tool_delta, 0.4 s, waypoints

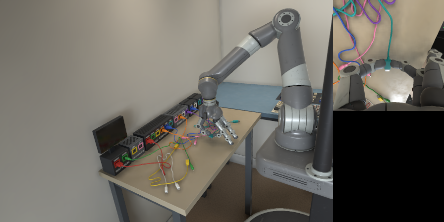R 151 624 1066, 1 100 -1, 84 -2 -55, 10, tips 0 -19 157, 30 109 170, 0 14 160, -30 107 171. Base. Camera 653, -5 40 92, 99 13 0

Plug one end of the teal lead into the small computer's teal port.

R501498492500500505490t500519489i500495502m500470479r500501500 B500500500
